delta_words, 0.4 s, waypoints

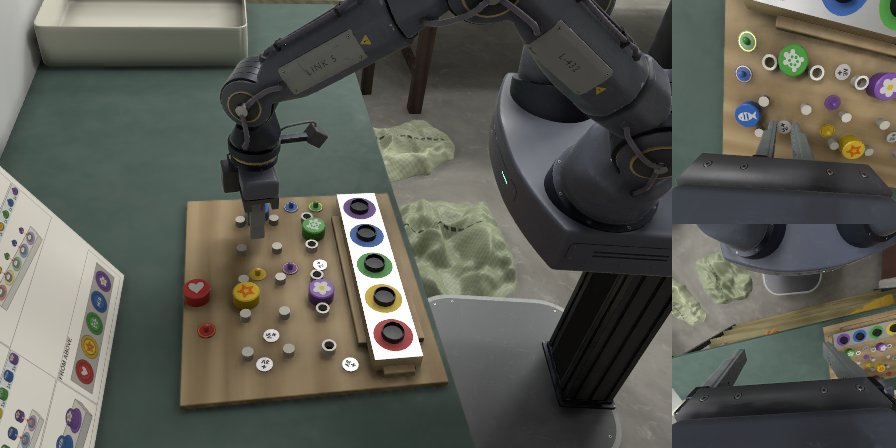R 194 373 972, 0 100 0, -2 0 -100, 110. L -74 637 692, 0 100 0, 26 0 -97, 20. Base. Camera 679, 5 67 74, 100 -7 0

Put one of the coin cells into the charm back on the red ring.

L right 41 up 14 near 40 ccw 30 close 3 B500500500
